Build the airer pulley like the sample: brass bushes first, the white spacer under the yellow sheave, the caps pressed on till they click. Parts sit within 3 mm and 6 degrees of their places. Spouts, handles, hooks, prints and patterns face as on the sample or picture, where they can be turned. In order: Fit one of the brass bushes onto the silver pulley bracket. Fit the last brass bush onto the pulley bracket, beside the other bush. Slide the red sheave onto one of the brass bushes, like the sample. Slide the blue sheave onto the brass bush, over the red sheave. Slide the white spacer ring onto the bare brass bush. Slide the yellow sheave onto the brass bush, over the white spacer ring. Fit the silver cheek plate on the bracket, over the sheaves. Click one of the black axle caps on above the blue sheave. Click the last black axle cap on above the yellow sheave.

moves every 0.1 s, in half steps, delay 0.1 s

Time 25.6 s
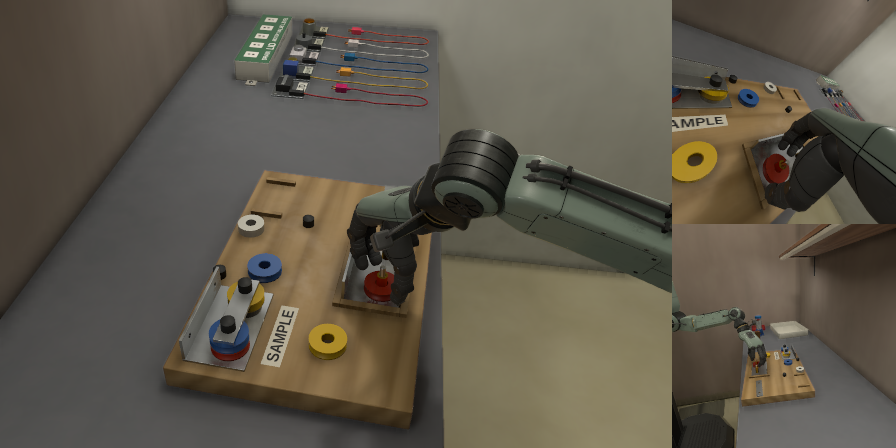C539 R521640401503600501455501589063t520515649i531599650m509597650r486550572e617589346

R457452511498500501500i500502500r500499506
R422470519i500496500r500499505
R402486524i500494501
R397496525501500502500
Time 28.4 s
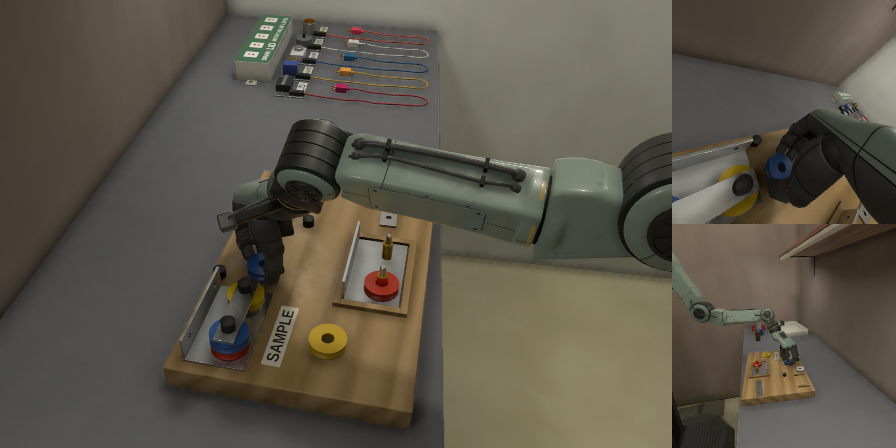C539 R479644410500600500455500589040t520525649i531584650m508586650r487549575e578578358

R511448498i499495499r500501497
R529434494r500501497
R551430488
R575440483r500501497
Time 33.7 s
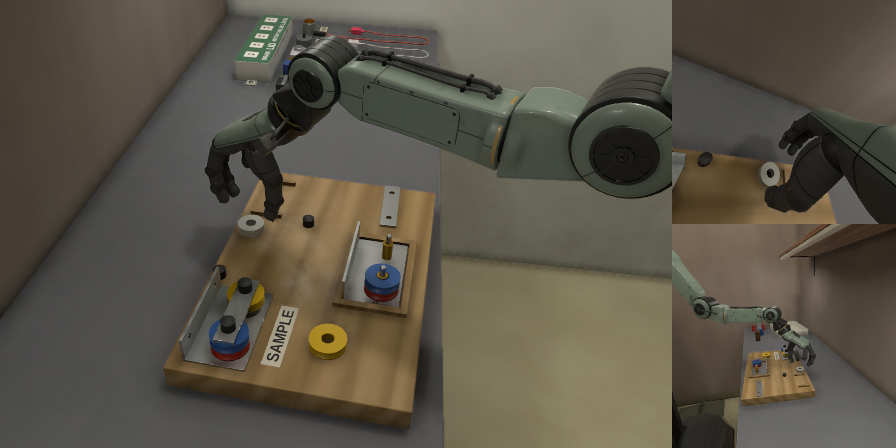C539 R472636434501600500419501559064t519515649i531598650m508598650r486548580e572571375

R500518497t500502500i500498500m500498500
R500536497t500505500i500495500m500494500
R500538497t500509500i500491500m500491500
R500528500t500511500i500490500m500490500
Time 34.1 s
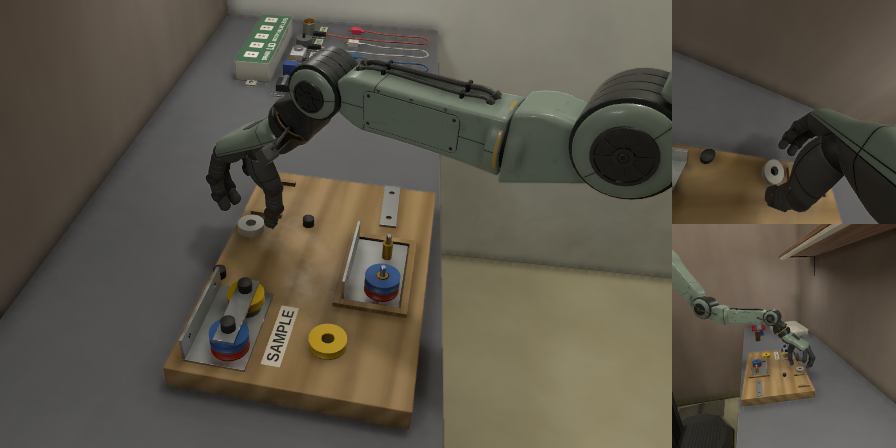C539 R472640434501600500420501559060t519517649i531596650m508596650r486548580e572571375

R500518500t500511500i500489500m500489500
R500510500t500510500i500490500m500494500
Rt500502500i500495500m500494500
Rt500499500i500500499m500498500
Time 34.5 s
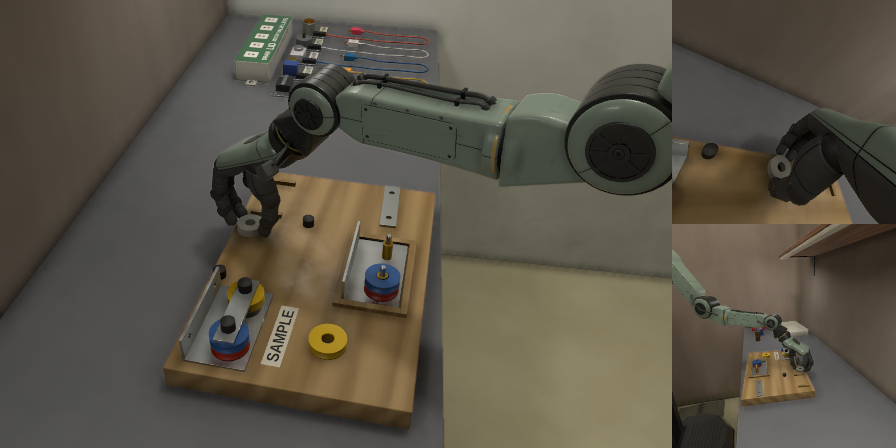C539 R472645434500600500420500559035t519529649i531583650m508583650r486548580e571570375

Rt501503499i500499499m500497499r500500499
Rt501508498i499497499m500497498r500500496
hold
R500494500t500508499i500496500m500495499r500500496
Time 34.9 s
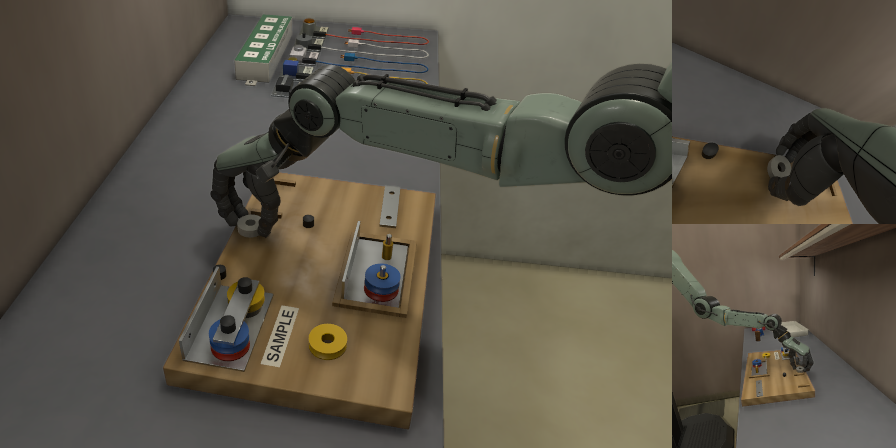C539 R472645434500600500420500559034t520529648i531581649m508582650r486548578e571570375

R502484499r500500497
R504466499500504500500r500500497
R510450497500510500500t500508498m500495498r500501497
R528444492500514500500t500509498i499496499r500501497
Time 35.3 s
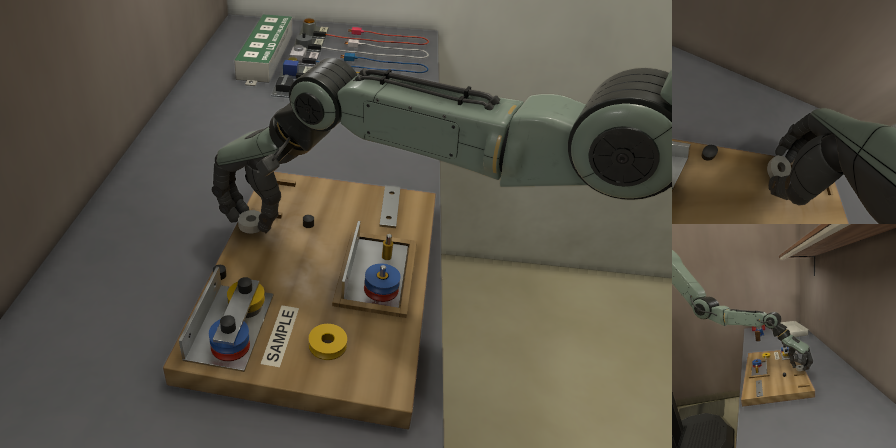C539 R473641433500600500420500560033t520529649i531580650m508582650r487548574e572571374

R545446485500516500500m500494498r500501497
R562450481500516500500r500501497
R579460475499518498500r500501497
R590472473499520498500
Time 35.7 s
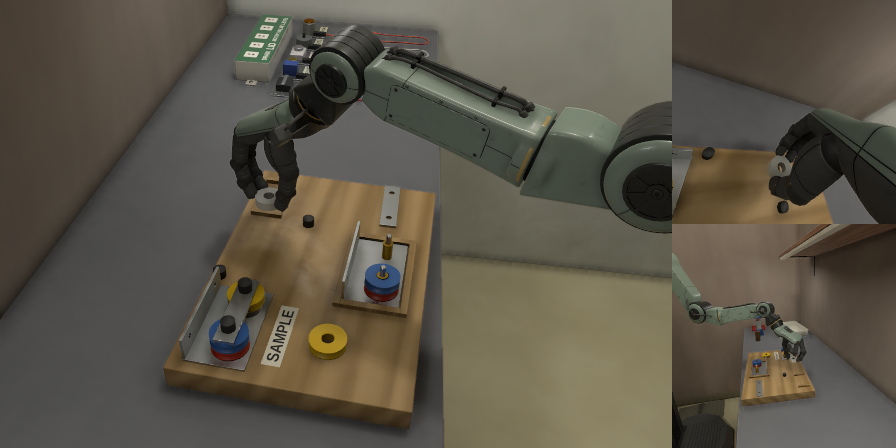C539 R482629431499600500428499569033t519529649i531580650m509582650r486550570e581578368

R596482471499520498500r500502499
R600488469500520497500
R600494469500520497500
R593498470499520498500
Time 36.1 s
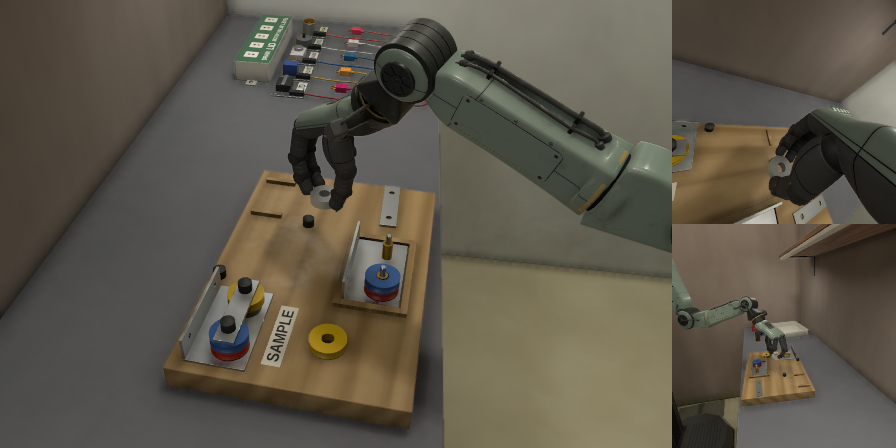C539 R503624424499600500439499580033t519529649i531580650m509582650r486552568e597585359

R580502476499520498500
R561502482500518497500
R542502488500514497500
R523502493499508498500
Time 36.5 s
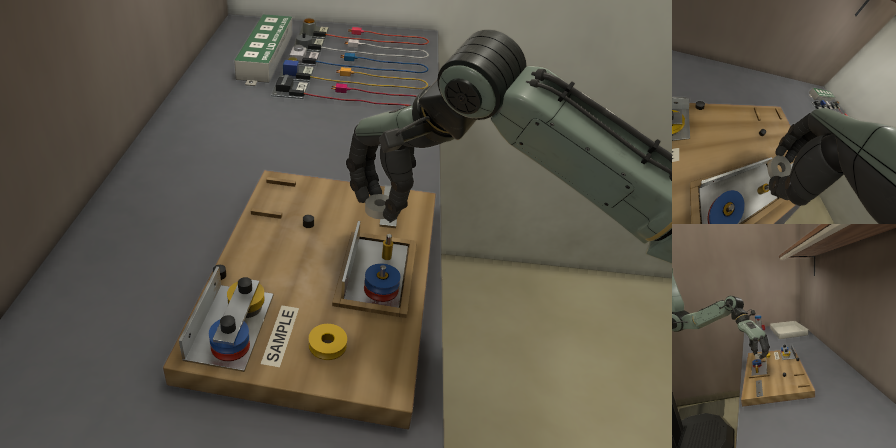C539 R520624419499600501452499588033t519529649i531580650m509582650r486552568e610588351

R509502498
hold
hold
R500520500498500501500
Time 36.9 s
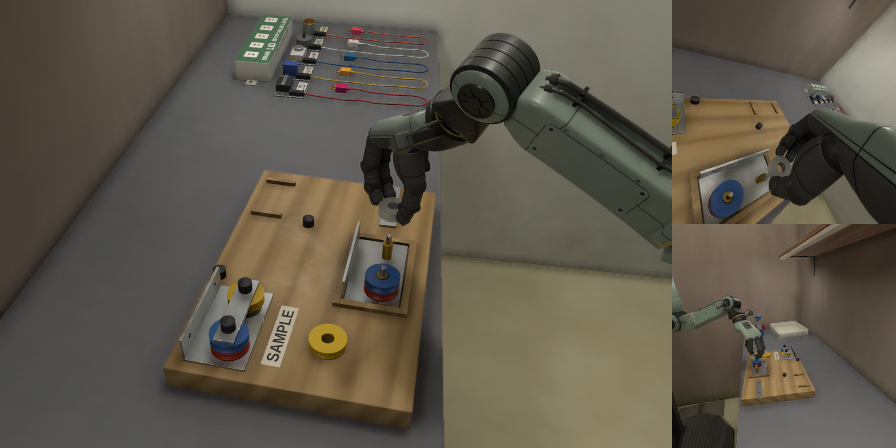C539 R524624418500600500455500589033t519529649i531580650m509582650r486552568e612589350

R498540501497500503500
R500546500
R500542500
R500536500
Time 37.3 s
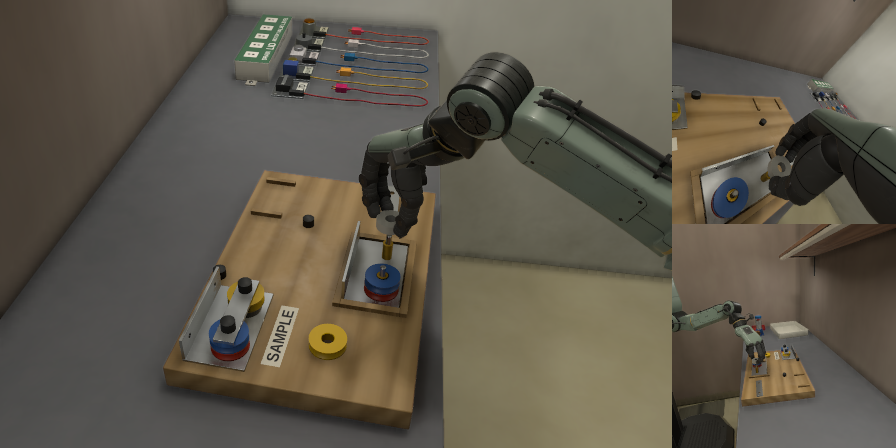C539 R523631418499600498455501589033t519529649i531580650m509582650r486552568e613589349

R500526500
R502514499
R502508499
R500506500
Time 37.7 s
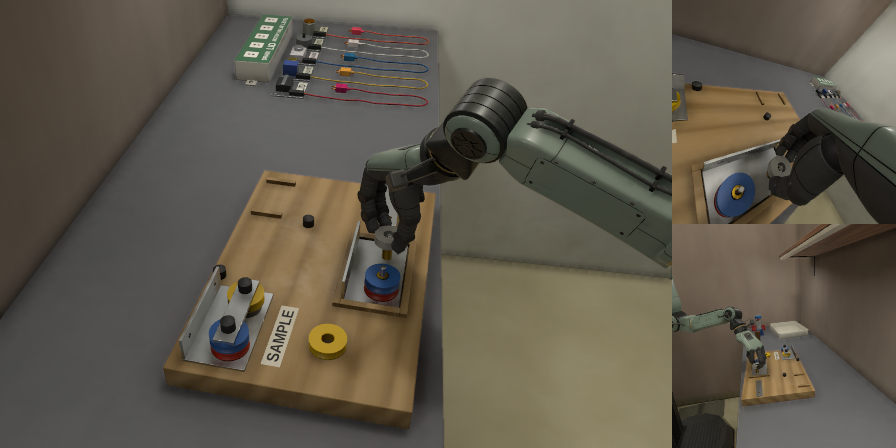C539 R523637418499600499455501589033t519529649i531580650m509582650r486552568e614589348

R500506500
hold
hold
R500500500
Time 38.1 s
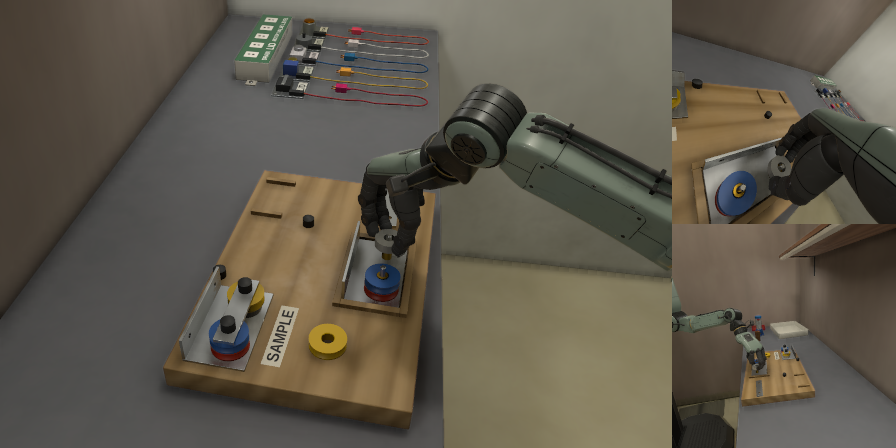C539 R523638418499600499455501589033t519529649i531580650m509582650r486552568e614589348

hold
R500502500
R500508500m499495499
R500516500
R500522500
R500522500
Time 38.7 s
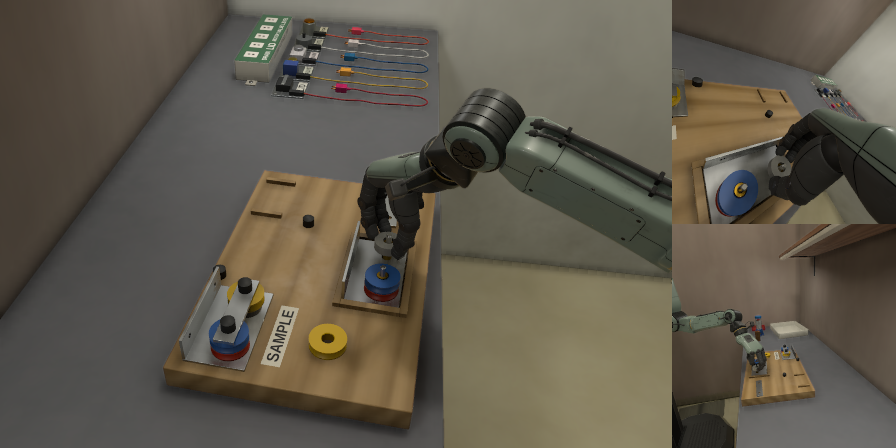C539 R523640418499600499455501589033t519529648i531580650m508582650r486552568e614589348

R500512500
hold
hold
R500502500t500507499i500497499m500496499
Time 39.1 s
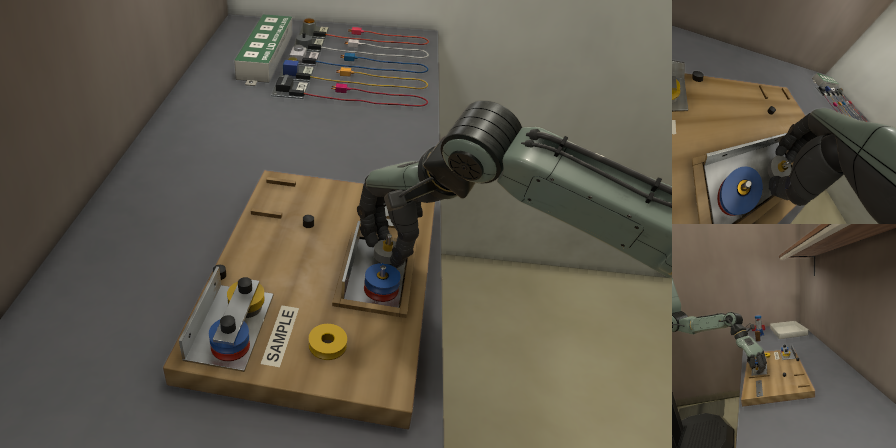C539 R523643418499600499455501589033t519529648i531580650m508582650r486552568e615589348

R500506500t500502500i500499500m500499500
Rt500499500i500501500m500501500
hold
Ri500501500m500501500
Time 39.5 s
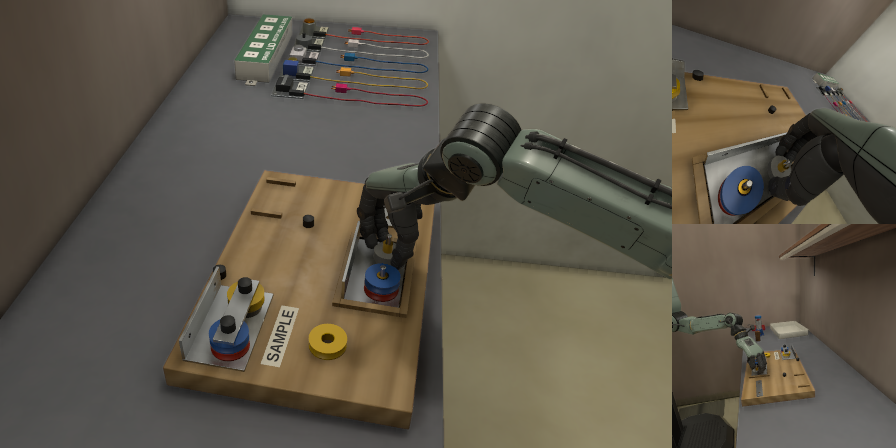C539 R523644418499600499455501589035t519528649i531581650m508583650r486552568e615589348

R500498500t500499500i500501500m500501500
R500490500t500497500i500503500m500504500
R500478500t500493500i500507500m500508500r500499503
R500462500t500491500i500510500m500510500r500499506
R496452495t500490500i500512500m500510499r500499506
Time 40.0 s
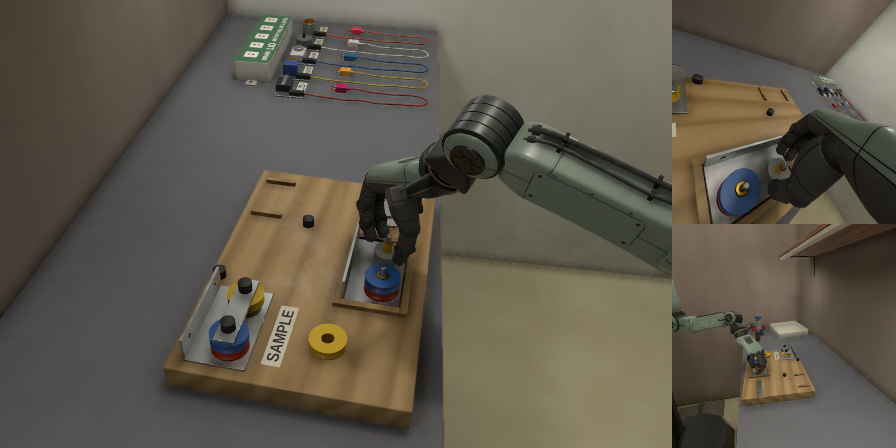C539 R523640418499600499455501589045t519523649i531587650m508589650r486551569e615589348

R482454470t500489500i500512500m500510499r500499506
R469464442i500509500m500508500r500498505
R460480426r500498505
R458494420
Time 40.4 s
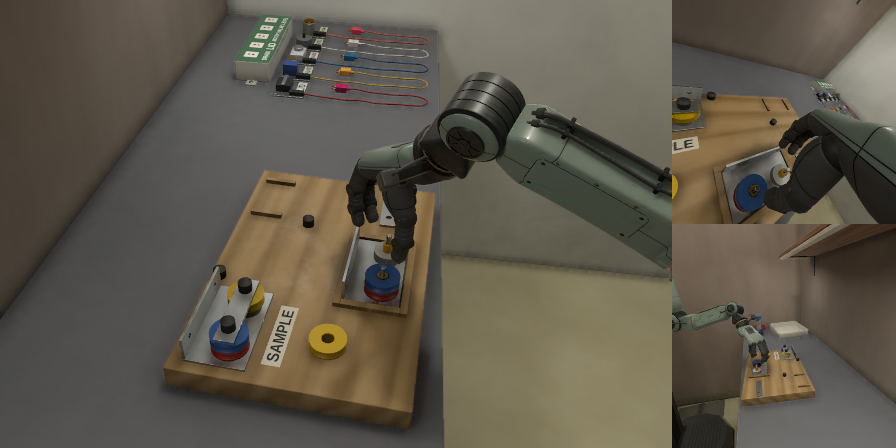C539 R519631410499600499455500589070t519512649i531600650m508600650r487549577e614589348

R458502417500500497500
R457502419
R455502420
R458504423
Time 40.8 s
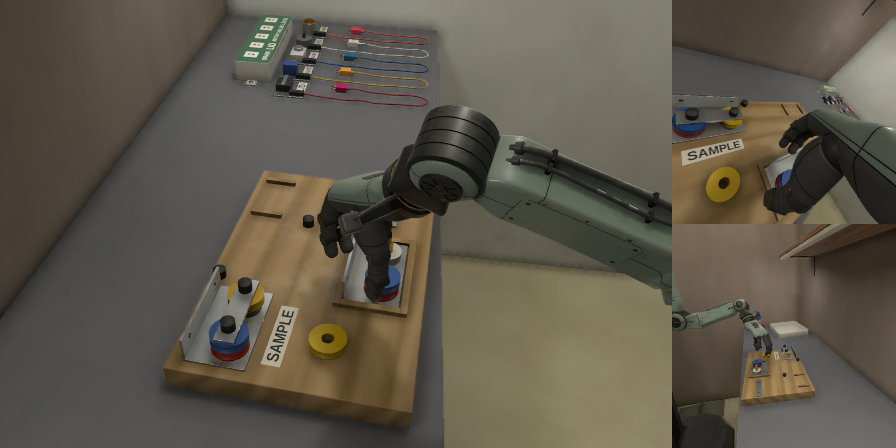C539 R509631391500600500455500589071t519511649i531601650m508601650r487548579e610589347

R466512432500500500500
R474520448
R485522470
R492520488
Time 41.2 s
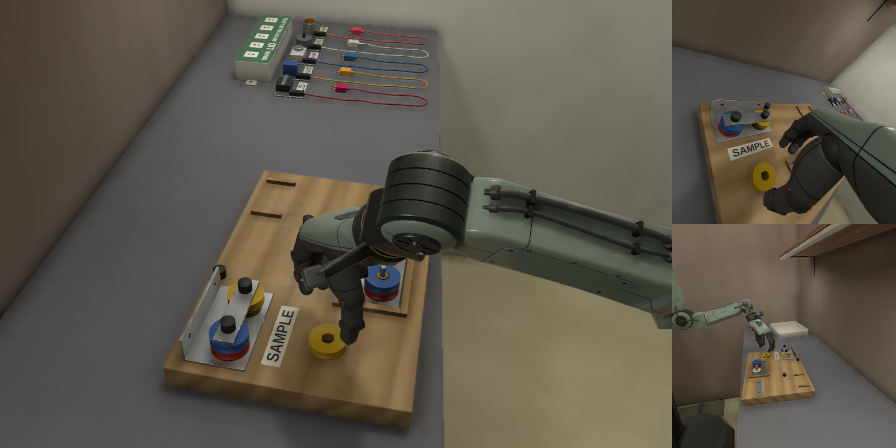C539 R502634378500600501455500590071t519511649i531601650m508601650r487548579e605588345

hold
R500502500
hold
hold
R502520499t500503500i500498500m500498500
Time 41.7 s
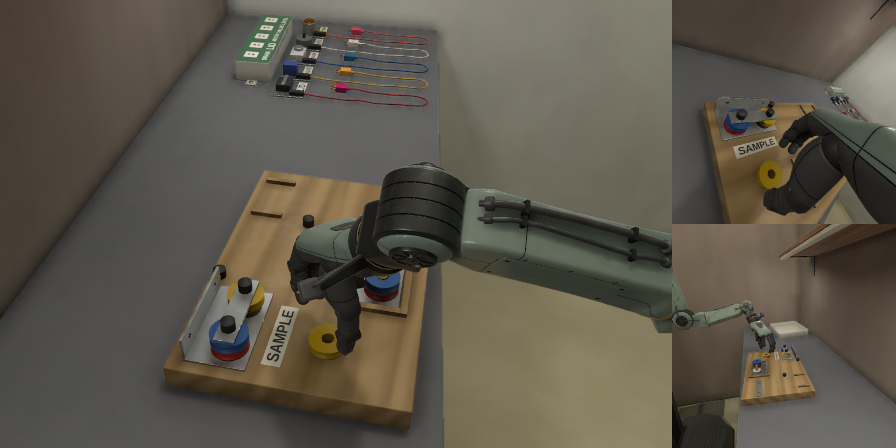C539 R502636377500600500455500589071t519511649i531601650m508601650r487548579e605588345

R502536499t500506500i500495500m500494500
R500536500t500509500i500491500m500491500
R500528500t500511500i500490500m500490500
R500520500t500511500i500489500m500489500
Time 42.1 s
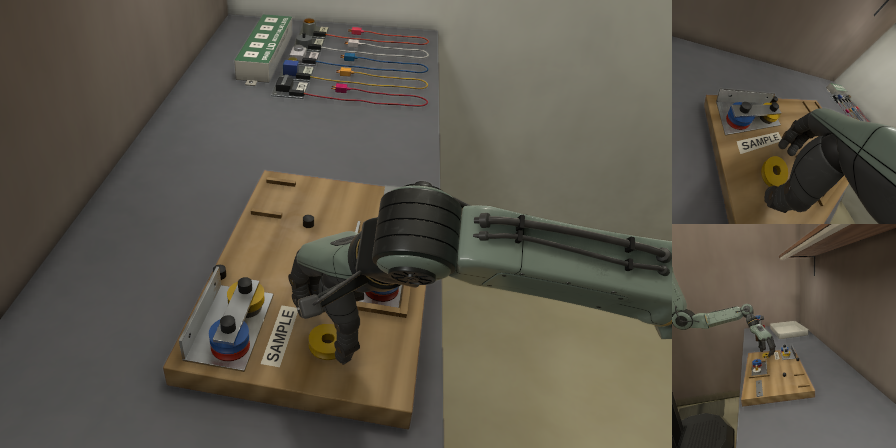C539 R502642377500600500455500589061t519516649i531596650m508596650r487548579e605588345

R500510500t500510500i500495500m500494500
R500504500t500502500i500495500m500494500
Rt500499500i500499500m500498499
Rt500502499i500498500m500496499r500500498
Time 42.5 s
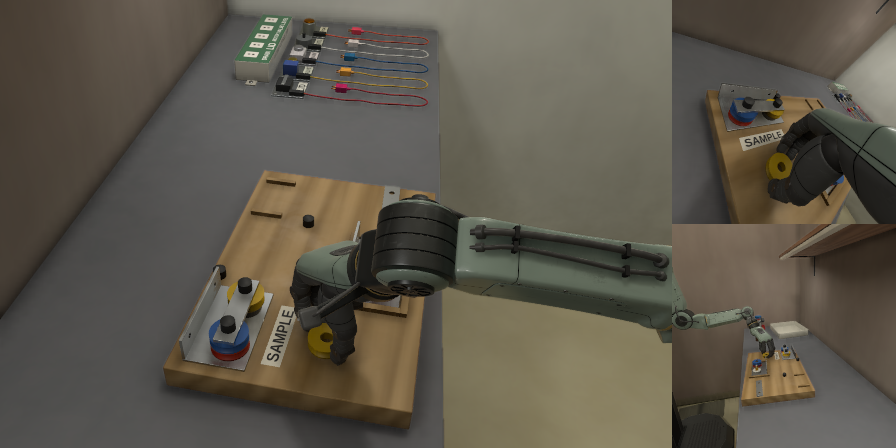C539 R502645377500600500455500589042t519525649i531587650m508587651r487548579e605588345

Rt501509498i499497499m500496498r500500496
hold
R500494500t501510498i500495499m500494498r500500496
R500486500r500500497
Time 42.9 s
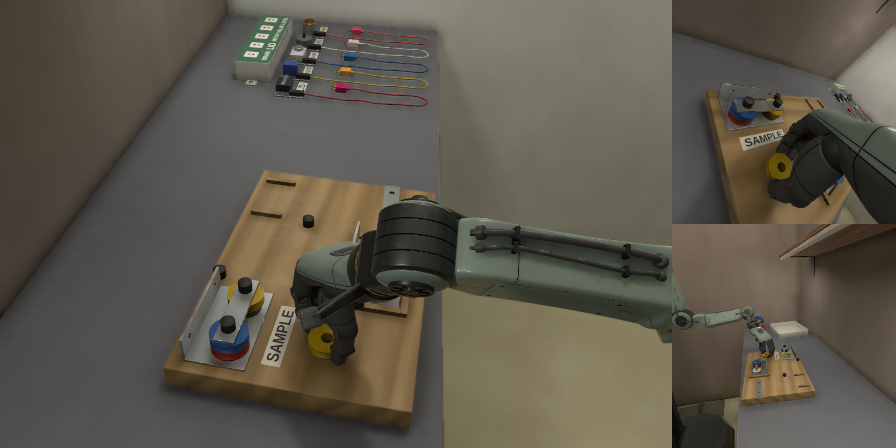C539 R502645377500600500455500589041t520526648i530585650m508586650r487549576e605588345

R501470502t500509499r500500497
R504452507r500501497
R512438524
R522434541m500494499r500501497
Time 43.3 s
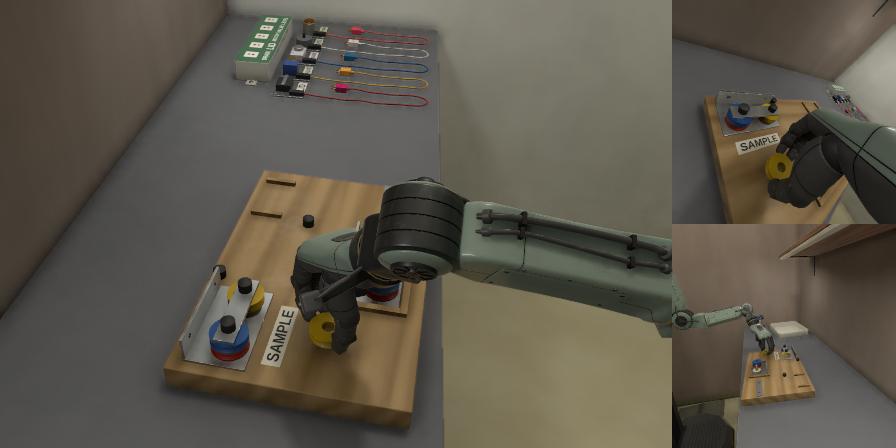C539 R502639378500600500455500589040t520525649i531584650m508586650r487549572e605588345

R532442559
R538454572r500501497
R539468580
R541478581502500499500
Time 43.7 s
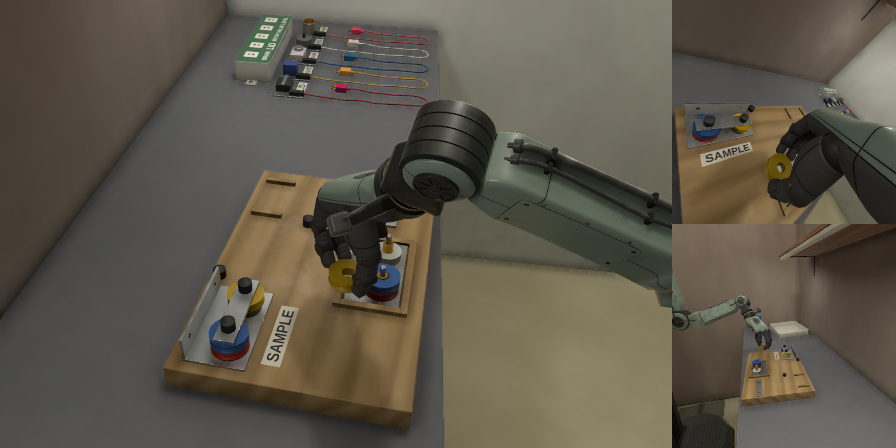C539 R509626390500600500455500589040t520525649i531584650m508585650r487550569e608588347

R543486581r500501499
R543490581
R537494571
R529496559
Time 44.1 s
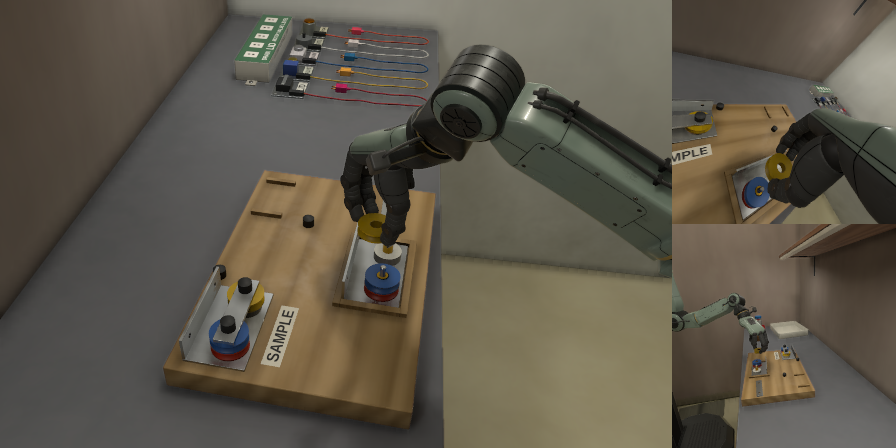C539 R518622408500600499455500589040t520525649i531584650m508585650r486551567e611589349

R521498540
R512500524
R506500510t500508499i499497500m500495499
Rt500507499i499498500m500496499
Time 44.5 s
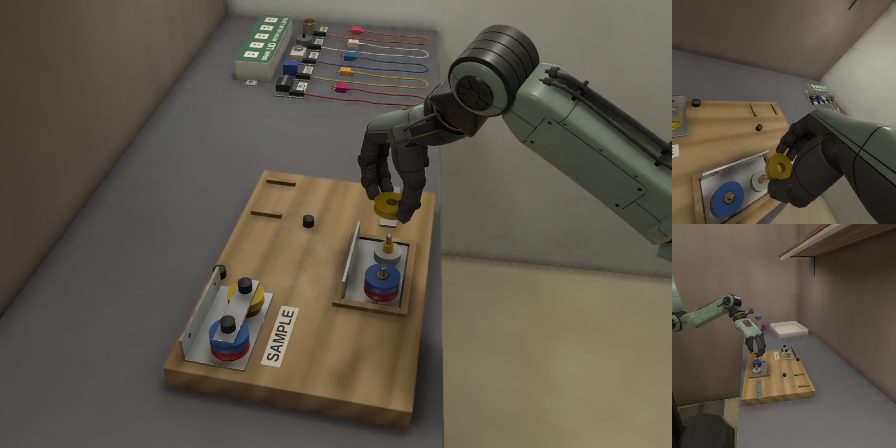C539 R523622418500600500455500589040t520525649i531584650m508585650r486551567e611589350

hold
Rr500500501
R500504500
R499524498
